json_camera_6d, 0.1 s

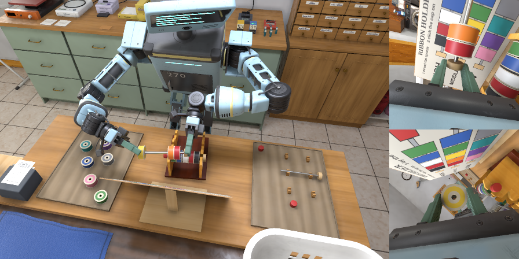R -207 84 951, 86 51 -8, 1 15 99, 51. L -25 84 951, -17 93 -32, 0 33 95, 30. Base. Camera 955, 0 -68 -73
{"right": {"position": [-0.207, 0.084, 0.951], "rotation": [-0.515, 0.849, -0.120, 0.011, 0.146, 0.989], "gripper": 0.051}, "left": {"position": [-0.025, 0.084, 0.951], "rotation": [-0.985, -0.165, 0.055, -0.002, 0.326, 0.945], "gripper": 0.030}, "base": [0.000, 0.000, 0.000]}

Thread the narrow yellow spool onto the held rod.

{"right": {"position": [-0.207, 0.084, 0.951], "rotation": [-0.515, 0.849, -0.120, 0.012, 0.146, 0.989], "gripper": 0.041}, "left": {"position": [-0.034, 0.084, 0.951], "rotation": [-0.985, -0.166, 0.055, -0.003, 0.327, 0.945], "gripper": 0.000}, "base": [0.000, 0.000, 0.000]}
